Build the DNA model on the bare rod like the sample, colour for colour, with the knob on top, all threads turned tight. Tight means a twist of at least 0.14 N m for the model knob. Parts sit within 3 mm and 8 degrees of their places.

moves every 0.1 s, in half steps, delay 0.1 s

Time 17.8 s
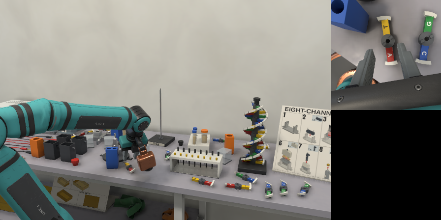C515 R458633553481589542592501540037

hold
hold
R500506500
R500514500
R500530500
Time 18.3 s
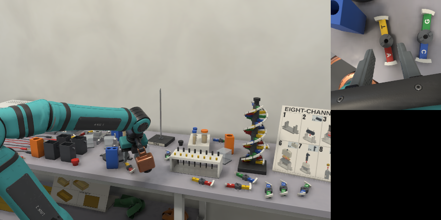C515 R458634553481588543592500539037

R501542498
R499550498
R501548498
R499536498500502500500
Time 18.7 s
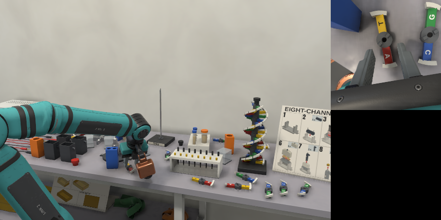C515 R458641553481588543592500539037

R500524500
hold
hold
hold
